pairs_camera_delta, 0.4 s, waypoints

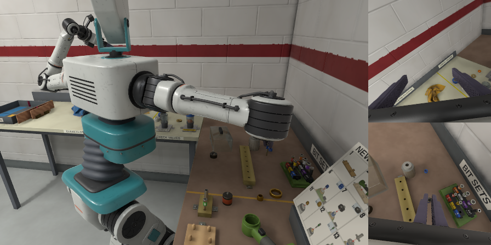R 349 87 936, 35 60 72, 79 23 -57, 10. L -404 -418 1282, 48 12 87, 75 45 -48, 128. Base. Camera 564, -2 -92 -38

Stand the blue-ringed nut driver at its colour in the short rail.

R: position x=+62 y=+29 z=-57 rotation rx=-0.1 ry=+0.6 rz=-0.3 grip=-10 | L: position x=+0 y=+0 z=+0 | base forward=+0 left=+0 turn_left=+0.0
